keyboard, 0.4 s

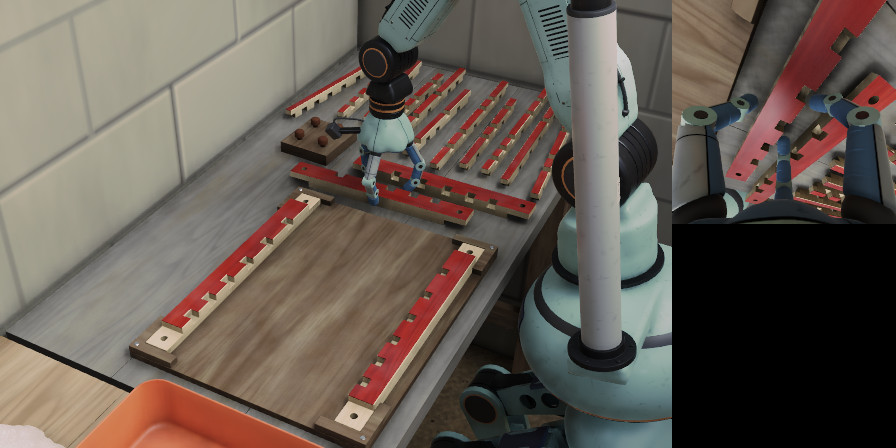R 84 863 1336, 0 100 0, 46 0 89, 65, tips 0 -41 146, 35 21 146, -35 20 146. Base. Camera 889, 0 58 82, 100 0 0

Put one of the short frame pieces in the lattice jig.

> f8
